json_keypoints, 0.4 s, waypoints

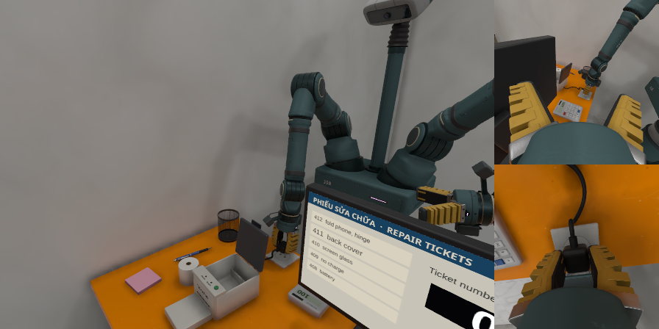R 528 -49 800, 14 0 -99, 1 -100 1, 33. L 506 299 1083, 34 -93 -15, -94 -34 -3, 87. Camera 1150 456 1356, -63 -70 -32, -75 66 1
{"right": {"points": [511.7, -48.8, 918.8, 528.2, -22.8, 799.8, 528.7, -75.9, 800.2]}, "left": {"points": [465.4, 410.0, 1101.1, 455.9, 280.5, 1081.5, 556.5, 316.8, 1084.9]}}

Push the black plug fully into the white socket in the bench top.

{"right": {"points": [513.2, -49.6, 911.4, 529.7, -38.1, 792.5, 530.1, -61.9, 792.6]}, "left": {"points": [465.5, 409.8, 1101.1, 455.9, 280.2, 1081.6, 556.6, 316.5, 1085.0]}}
